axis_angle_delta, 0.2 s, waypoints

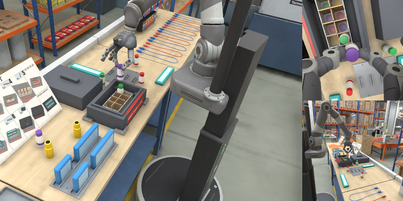R 454 159 227, 2 28 -96, 100 -5 1, 20, tips 0 -24 175, 30 95 176, 0 20 177, -30 95 176. Base. Camera -308 1117 965, 39 -69 -61, -81 -57 12

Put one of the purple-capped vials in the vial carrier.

position: -2.4 4.2 -1.3; rotation: 0.28 -0.08 0.96 11.5; gripper: 0.6; thumb: 0.0 0.7 -0.3; middle: 0.0 -1.2 -0.5; ring: 0.0 0.0 0.0
base: 0.0 0.0 0.0
